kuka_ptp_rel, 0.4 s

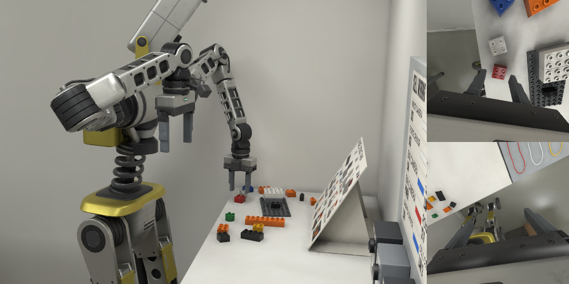R joints 113 68 -78 134 -59 107 -109, 270 -240 370, 0 0 -100, 0 -100 0, 110. L joints 13 111 -75 122 -107 29 -69, 162 469 49, -1 0 -100, 100 -6 -1, 50. Torso joints 475. Base. Camera 934 -1533 687, -39 89 -21, 91 40 1

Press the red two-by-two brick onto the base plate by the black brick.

R: PTP_REL {A1 0.00, A2 0.07, A3 0.02, A4 0.03, A5 0.01, A6 0.01, A7 -0.04}
L: PTP_REL {A1 -0.10, A2 -4.00, A3 -0.44, A4 -2.19, A5 -4.12, A6 0.58, A7 3.89}
